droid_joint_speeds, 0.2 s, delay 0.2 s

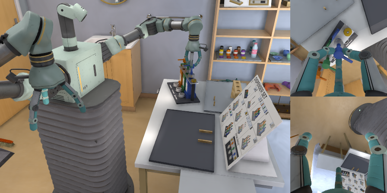R joints 169 73 -126 113 -130 165 57, 278 -418 1175, 0 0 -100, 0 100 0, 142, tips 0 -82 147, 71 41 147, -71 41 147. L joints 120 60 -115 76 -116 117 -112, 502 488 1029, 0 0 -100, 9 -100 0, 21, tips 0 19 146, 17 -9 146, -16 -8 146. Torso joints 316. Base. Camera 764 -868 1537, -35 81 -47, 93 38 -2

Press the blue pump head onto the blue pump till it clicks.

[-0.01, 0.00, 0.00, 0.00, 0.00, 0.00, 0.00, 0.00, 0.000, 0.000, 0.000, 0.000, 0.000, 0.000, 0.000, 0.000, 0.000, -0.06, 0.02, 0.02, 0.03, 0.01, -0.06, 0.05, 0.96, 0.000, 0.000, 0.000, 0.000, 0.000, 0.000, 0.000, 0.000, 0.000, 0.000, 0.000, 0.000, 0.00]
